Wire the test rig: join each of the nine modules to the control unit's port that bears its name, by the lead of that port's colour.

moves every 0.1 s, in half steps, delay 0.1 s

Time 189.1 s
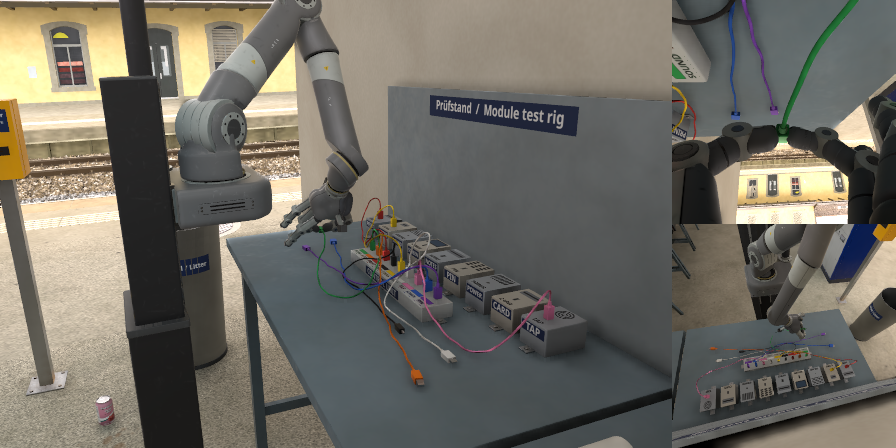C517 R485610607472576558407492465007t500482656i530594677m500513660r470594676e476467597

hold
hold
R516482506490500496500
R532462514478498492500
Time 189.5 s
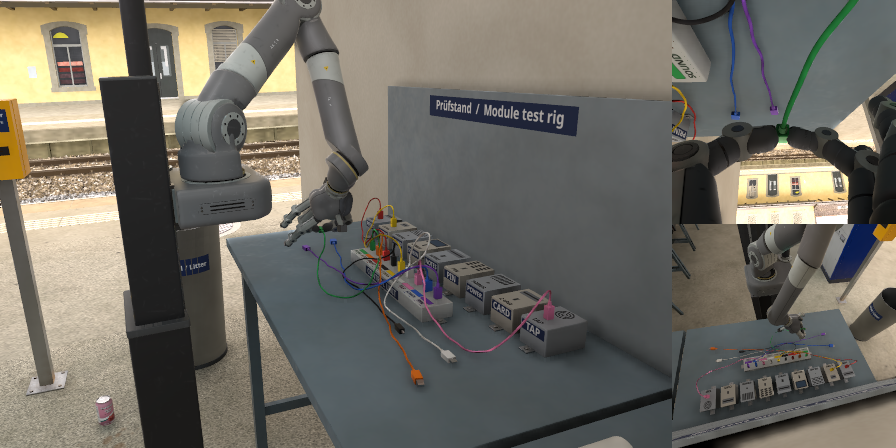C517 R485610607472577557407492465007t500482656i530594677m500513660r470594676e476467597

R546450523468498488500t500511495m500482489r500501500e406436477
R560450529458498485500t500514493i500501500m500477485
R572452535452498481500t500516491m500474482
R577458539448498479500t500517489m500471479
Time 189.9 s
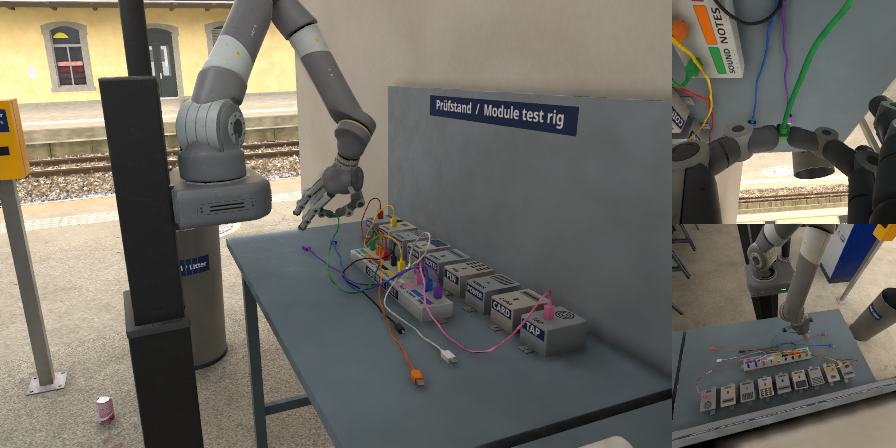C517 R497599612479591535407491466006t500483656i530595676m500513660r470595676e458455593

R577466541446500477500t500519488i500499500m500468476e423538565
R579474539446500477500e433564585
R577478539446498477500
R575480537446498477500
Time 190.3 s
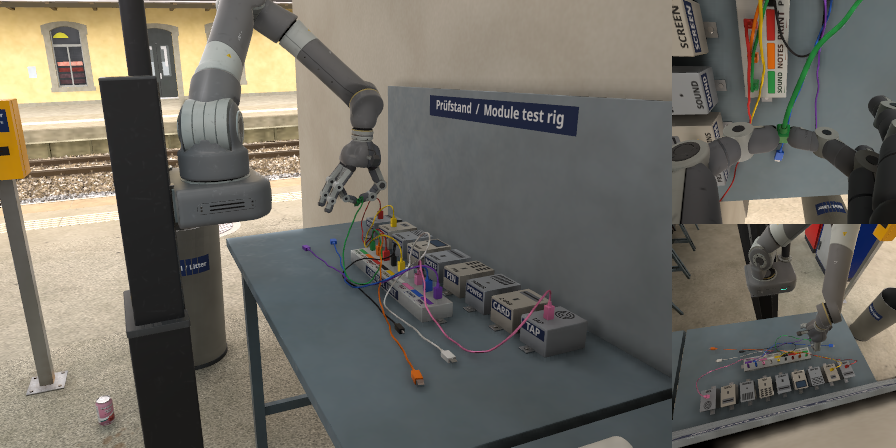C517 R514593619493600497406492468006t500483656i530594677m500513660r470595676e442462605

R575480537446498477500
R577482537446498479500
R579490537448498479500
R580496535452498479500
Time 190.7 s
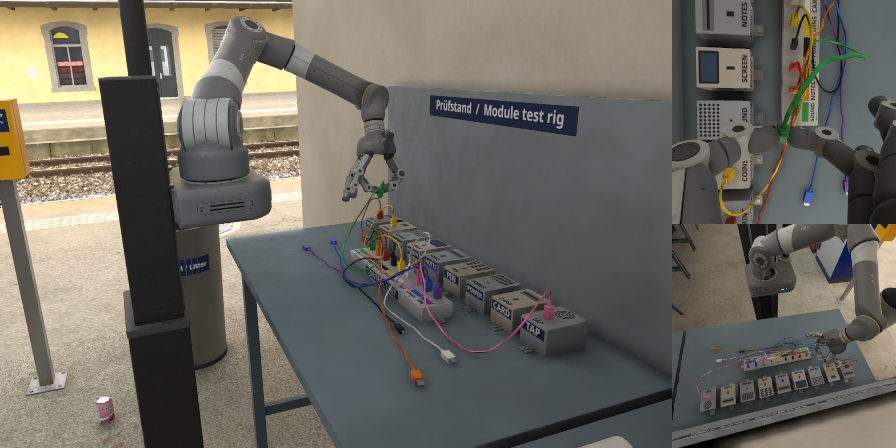C517 R531588626508590458405494469006t500483656i530594677m500513660r470595676e440483622

R572516531456498481500
R564546527460498485500
R556572523468498488500
R536592513482498492500
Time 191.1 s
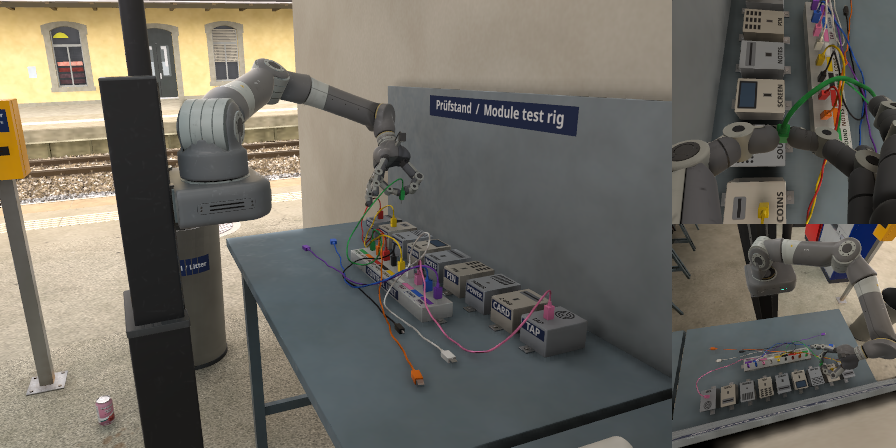C517 R546594633518571432405495470006t500483656i530594677m500513660r470595676e452510630

R512600502t500520488m500466474
R502580498
R500554500
R500528500
